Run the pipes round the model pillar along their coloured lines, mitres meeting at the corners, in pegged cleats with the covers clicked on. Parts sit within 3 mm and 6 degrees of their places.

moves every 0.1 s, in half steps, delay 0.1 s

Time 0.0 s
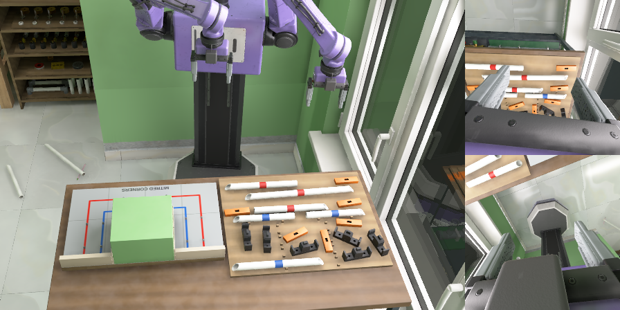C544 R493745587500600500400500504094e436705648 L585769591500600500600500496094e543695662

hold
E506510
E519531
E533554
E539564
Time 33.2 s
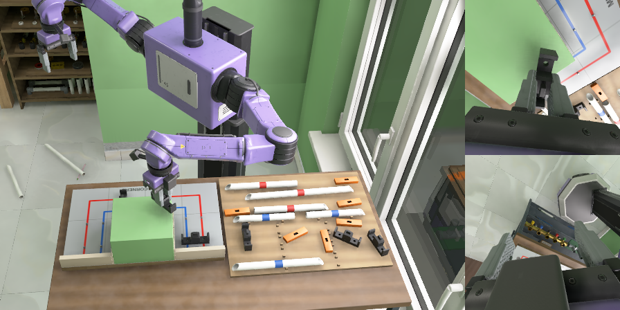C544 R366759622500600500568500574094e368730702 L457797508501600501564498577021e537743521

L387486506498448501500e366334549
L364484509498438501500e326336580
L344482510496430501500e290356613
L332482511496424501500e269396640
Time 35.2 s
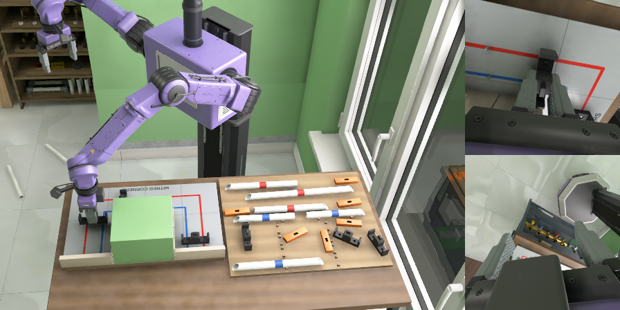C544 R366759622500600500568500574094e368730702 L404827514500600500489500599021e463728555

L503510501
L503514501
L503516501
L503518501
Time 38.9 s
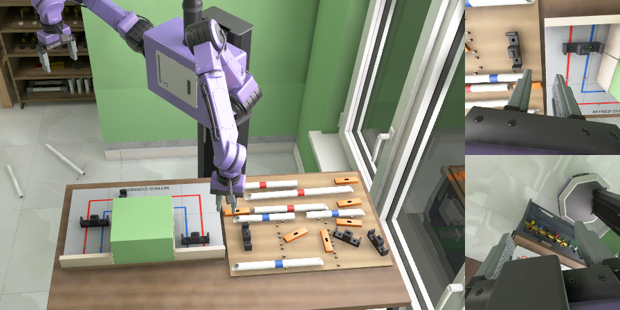C544 R366759622500600500568500574094e368730702 L512804505499600501400499505033e488698567

L586592494499468496500
L555598495499480496500
L531590499
L516568499
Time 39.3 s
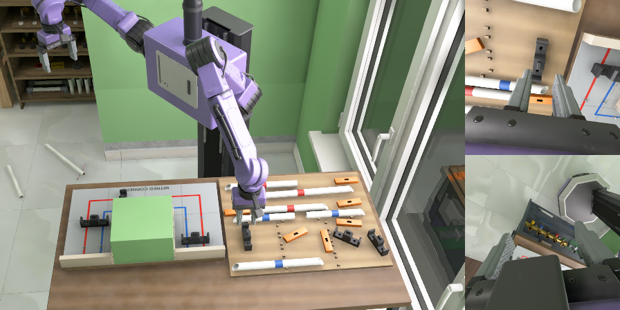C544 R366759622500600500568500574094e368730702 L523819504500600501400500490033e489705553

hold
hold
hold
hold
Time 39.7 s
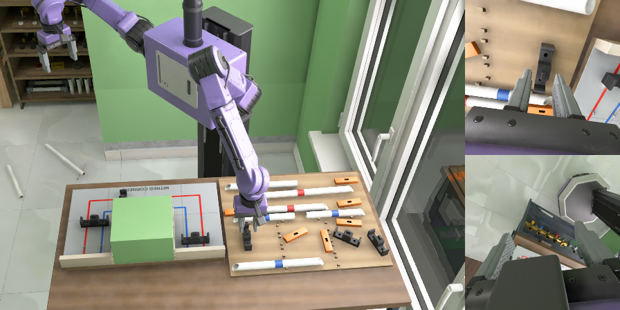C544 R366759622500600500568500574094e368730702 L524823504500600500401500490033e490706550

L498522501
L498542501
L498558501
L498558501
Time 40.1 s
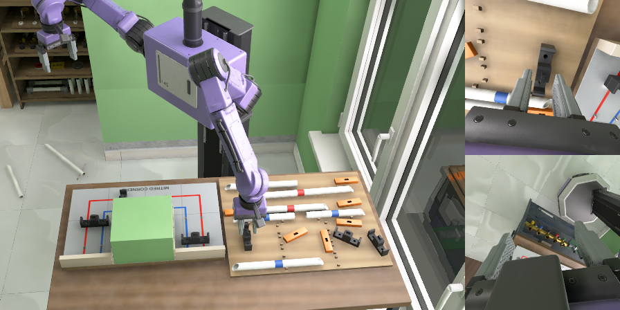C544 R366759622500600500568500574094e368730702 L524828504500600500401500490033e491708546

L500542500498500501500
hold
L501508502
L501502502500500500467
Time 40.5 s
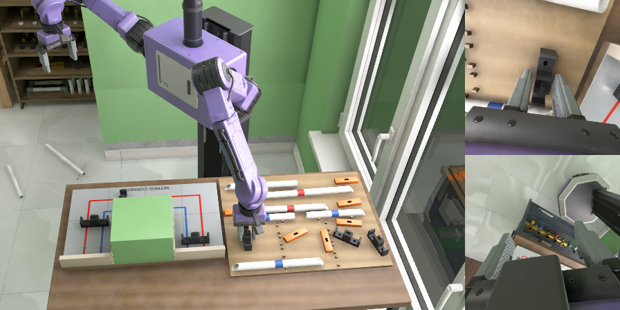C544 R366759622500600500568500574094e368730702 L524834504500600500401500490033e493710543

hold
hold
hold
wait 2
L497472499
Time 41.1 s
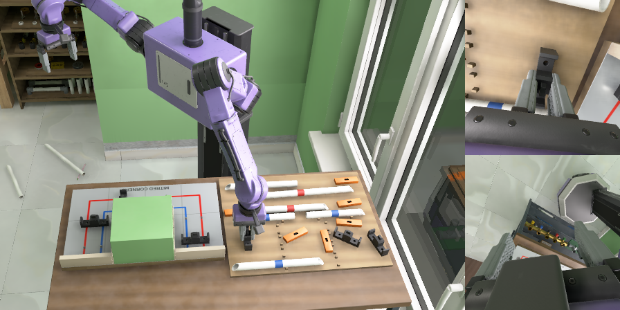C544 R366759622500600500568500574094e368730702 L524834505500600500401500490021e493710543

L496442499
L487398498500504500500
L475368500500510500500
L448354495500520500500
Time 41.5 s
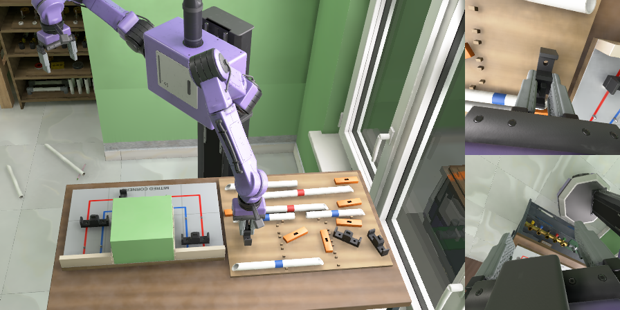C544 R366759622500600500568500574094e368730702 L522821504500600500400500492021e489705552

L422358491500530500500
L391378486500542500500
L365404484502552499500e459490584
L343434482502560499500
